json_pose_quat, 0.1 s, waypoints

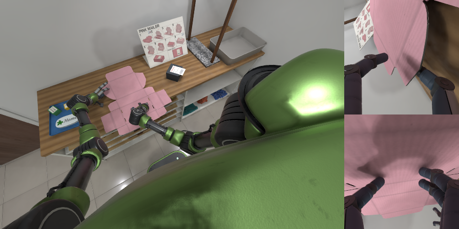R 588 -13 822, 68 17 -71, -14 99 10, 58, tips 0 -38 145, 12 37 146, -12 37 147. L 798 150 886, 56 -76 -33, 19 51 -84, 58, tips 0 21 148, 12 -31 147, -12 -76 146. Base. Camera 86 -28 1594, 38 -21 -90, -48 -87 0
{"right": {"position": [0.588, -0.013, 0.822], "rotation": [0.373, -0.044, 0.924, 0.073], "gripper": 0.058, "thumb": [0.000, -0.038, 0.145], "index": [0.012, 0.037, 0.146], "middle": [-0.012, 0.037, 0.147]}, "left": {"position": [0.798, 0.150, 0.886], "rotation": [0.302, -0.067, 0.814, -0.492], "gripper": 0.058, "thumb": [0.000, 0.021, 0.148], "index": [0.012, -0.031, 0.147], "middle": [-0.012, -0.076, 0.146]}, "base": [0.000, 0.000, 0.000]}

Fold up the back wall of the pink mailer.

{"right": {"position": [0.586, -0.013, 0.811], "rotation": [0.366, -0.041, 0.926, 0.079], "gripper": 0.060, "thumb": [0.000, -0.040, 0.145], "index": [0.012, 0.037, 0.147]}, "left": {"position": [0.742, 0.148, 0.956], "rotation": [0.266, 0.229, 0.823, -0.447], "gripper": 0.053, "thumb": [0.000, 0.017, 0.148], "middle": [-0.012, -0.075, 0.146]}}
